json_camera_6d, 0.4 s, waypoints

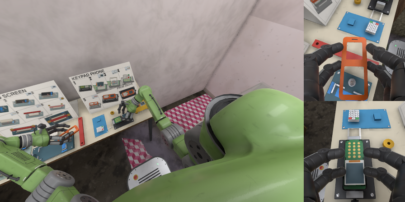R -217 108 724, -68 65 33, -45 -73 52, 27, tips 18 -21 130, 18 22 130, -18 23 131, -18 -23 131. L -508 188 614, 48 1 88, 72 56 -40, 37, tips 18 27 147, 18 -27 147, -18 -29 147, -18 29 147. Base. Camera 719, 0 -58 -81
{"right": {"position": [-0.217, 0.108, 0.724], "rotation": [-0.579, -0.206, -0.789, -0.449, -0.728, 0.519], "gripper": 0.027, "thumb": [0.018, -0.021, 0.130], "index": [0.018, 0.022, 0.130], "middle": [-0.018, 0.023, 0.131], "ring": [-0.018, -0.023, 0.131]}, "left": {"position": [-0.508, 0.188, 0.614], "rotation": [0.500, -0.826, -0.261, 0.722, 0.564, -0.401], "gripper": 0.037, "thumb": [0.018, 0.027, 0.147], "index": [0.018, -0.027, 0.147], "middle": [-0.018, -0.029, 0.147], "ring": [-0.018, 0.029, 0.147]}, "base": [0.000, 0.000, 0.000]}

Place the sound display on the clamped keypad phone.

{"right": {"position": [-0.216, 0.113, 0.731], "rotation": [-0.579, -0.206, -0.789, -0.449, -0.727, 0.519], "gripper": 0.027, "thumb": [0.018, -0.022, 0.131], "index": [0.018, 0.022, 0.130], "middle": [-0.018, 0.017, 0.129], "ring": [-0.018, -0.017, 0.129]}, "left": {"position": [-0.507, 0.188, 0.614], "rotation": [0.500, -0.826, -0.261, 0.722, 0.564, -0.401], "gripper": 0.038, "thumb": [0.018, 0.027, 0.147], "index": [0.018, -0.027, 0.147], "middle": [-0.018, 0.009, 0.131], "ring": [-0.018, -0.009, 0.131]}, "base": [0.000, 0.000, 0.000]}
